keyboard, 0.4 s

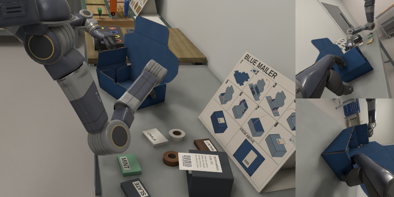R 58 606 1212, 42 82 40, -61 -7 79, 5, tips 13 41 123, 23 60 124, 6 61 124, -10 43 56, -22 42 51. L -145 544 1463, 34 86 -37, -59 50 63, 65, tips 15 -7 124, 23 -87 125, 6 -87 125, -10 -41 66, -21 -40 60. Base. Camera 649, 3 45 89, 100 -7 0

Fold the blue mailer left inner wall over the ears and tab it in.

R> x4 L> d28 f1 s36 k4 e1 l3 index 1 -1 1
